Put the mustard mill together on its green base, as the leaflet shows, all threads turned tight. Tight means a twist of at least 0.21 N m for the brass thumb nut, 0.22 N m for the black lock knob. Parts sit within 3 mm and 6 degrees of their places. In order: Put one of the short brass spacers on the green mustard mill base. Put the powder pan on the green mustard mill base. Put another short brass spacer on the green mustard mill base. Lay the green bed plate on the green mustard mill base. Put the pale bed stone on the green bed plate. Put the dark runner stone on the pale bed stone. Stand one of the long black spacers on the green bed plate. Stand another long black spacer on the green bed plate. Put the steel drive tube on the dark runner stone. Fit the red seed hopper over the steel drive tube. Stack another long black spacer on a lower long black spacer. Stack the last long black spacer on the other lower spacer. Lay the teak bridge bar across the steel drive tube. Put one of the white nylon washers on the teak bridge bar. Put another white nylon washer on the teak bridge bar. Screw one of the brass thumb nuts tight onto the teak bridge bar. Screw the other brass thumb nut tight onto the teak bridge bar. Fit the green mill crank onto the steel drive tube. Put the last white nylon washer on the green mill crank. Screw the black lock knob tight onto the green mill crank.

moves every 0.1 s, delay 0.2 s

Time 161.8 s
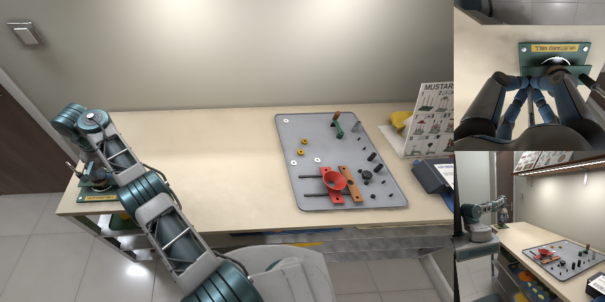C551 R400659355496600506426493567011t500485656i515500656m500515656r485500656e455610306 E497552

Rt500497500i503500500m500503500r497500500
hold
Rt500498500r498500500
Rt500498501i502500501m500502501r498500501
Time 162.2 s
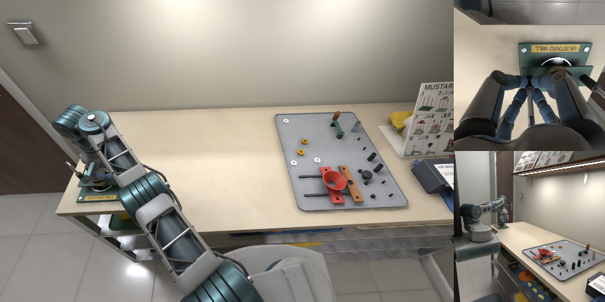C551 R400660355496600506426493567017t500482656i518500656m500518656r482500656e455610306 E497552

Rt500498501r498500501
Rt500498501i502500501m500502501r498500501
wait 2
R501489500i501500500m500501500r499500500
R500476500
R500463500
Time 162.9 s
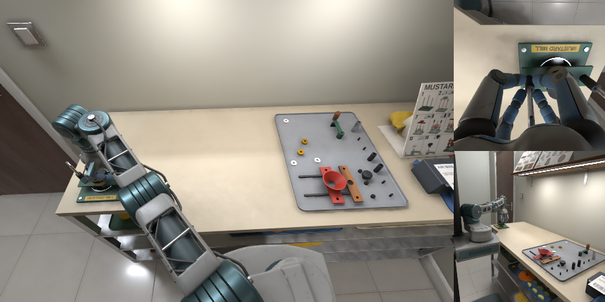C551 R400659355496600506426493567024t500478658i521500657m500521658r479500657e455610306 E497552

R500459500
R501472500
R501489500e502487505
R500496500t500497500i503500500m500503500r497500500e502493507
